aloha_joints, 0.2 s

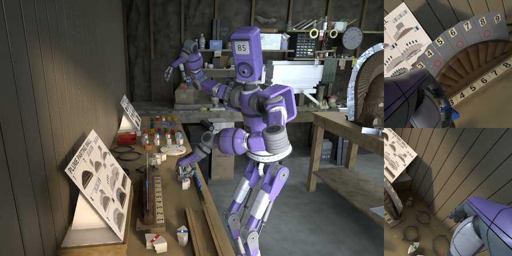R joints 128 81 -49 111 -84 113 -149, 335 -370 540, 1 0 -100, 100 0 1, 96, tips 15 -12 123, 21 106 124, 4 106 125, -13 107 122. L joints 90 54 -91 114 38 -53 59, 508 142 144, 8 -3 -100, -95 30 -8, 0, tips 17 -36 106, 19 -53 109, 7 -44 64, -10 -42 56. Torso joints 484. Base. Camera 986 1230 737, -41 -87 -28, -90 43 1
[1.574, 0.944, -1.582, 1.996, 0.662, -0.933, 1.034, 0.00, 0.017, -0.036, 0.106, 0.019, -0.053, 0.109, 0.007, -0.044, 0.064, -0.010, -0.042, 0.056, 2.241, 1.409, -0.853, 1.944, -1.461, 1.966, -2.599, 1.00, 0.015, -0.012, 0.123, 0.021, 0.106, 0.124, 0.004, 0.106, 0.125, -0.013, 0.107, 0.122, 0.484, 0.000, 0.000, 0.000]

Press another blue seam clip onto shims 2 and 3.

[1.666, 0.903, -1.566, 1.864, 0.825, -0.909, 0.899, 0.00, 0.020, -0.051, 0.098, 0.022, -0.038, 0.098, 0.007, -0.045, 0.063, -0.010, -0.041, 0.057, 2.243, 1.409, -0.853, 1.944, -1.460, 1.968, -2.599, 1.00, 0.015, -0.012, 0.123, 0.021, 0.106, 0.124, 0.004, 0.106, 0.125, -0.013, 0.107, 0.122, 0.484, 0.000, 0.000, 0.000]
